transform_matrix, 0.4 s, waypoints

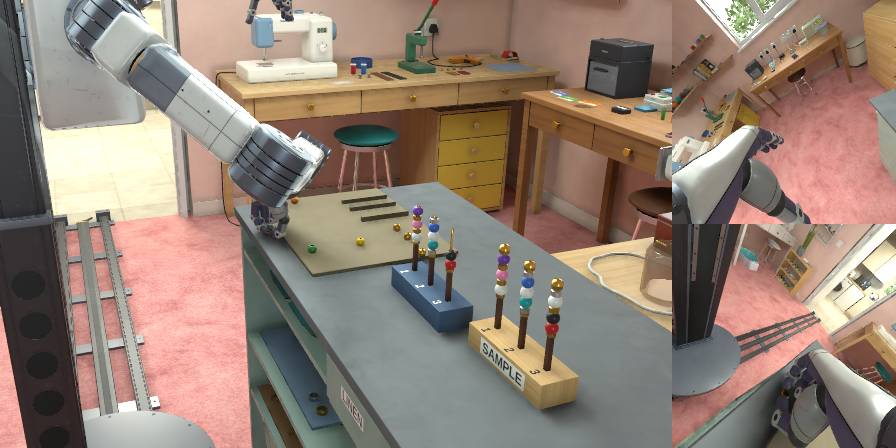R 354 -86 -1, 1 0 -100, -39 92 0, 2, tips 18 34 106, 19 58 108, 6 43 66, -10 41 59, -21 40 53. L 500 375 385, 0 0 -100, -96 -29 0, 96, tips 15 12 123, 21 -106 124, 4 -106 125, -13 -107 122, -28 -104 102. Base. Camera -22 -1452 591, 33 87 -37, 93 -36 0
right matrix: -0.921 -0.390 0.006 0.354 -0.390 0.921 -0.001 -0.086 -0.005 -0.003 -1.000 -0.001; gripper: 0.002; thumb: 0.018 0.034 0.106; index: 0.019 0.058 0.108; middle: 0.006 0.043 0.066; ring: -0.010 0.041 0.059; little: -0.021 0.040 0.053
left matrix: 0.288 -0.958 -0.001 0.500 -0.958 -0.288 -0.001 0.375 0.001 0.002 -1.000 0.385; gripper: 0.096; thumb: 0.015 0.012 0.123; index: 0.021 -0.106 0.124; middle: 0.004 -0.106 0.125; ring: -0.013 -0.107 0.122; little: -0.028 -0.104 0.102
base: 0.000 0.000 0.000

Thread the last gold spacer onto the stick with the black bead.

right matrix: -0.955 -0.298 0.006 0.361 -0.298 0.955 -0.001 -0.104 -0.005 -0.003 -1.000 0.047; gripper: 0.000; thumb: 0.018 0.035 0.105; index: 0.019 0.056 0.107; middle: 0.006 0.044 0.067; ring: -0.010 0.042 0.060; little: -0.021 0.041 0.053
